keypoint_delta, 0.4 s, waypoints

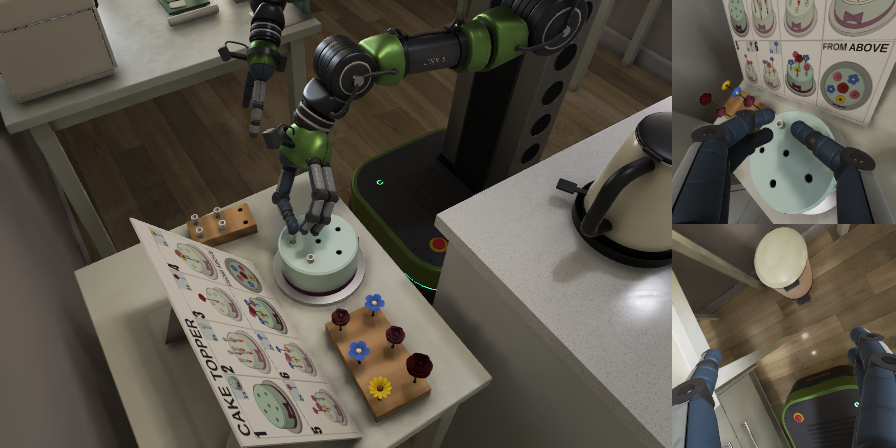R -172 703 878, -24 92 -31, -17 27 95, 126, tips 0 -75 146, 12 74 147, -12 74 147. L -54 613 513, -5 58 -81, -76 51 41, 16, tips 0 15 144, 12 -18 146, -12 -18 147. Base. Camera 730, 0 77 64, 100 0 0

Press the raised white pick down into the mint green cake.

R500500500i500500500m500500500 L500504500495504504506497498t500507502i500500500m500501500 B500500500
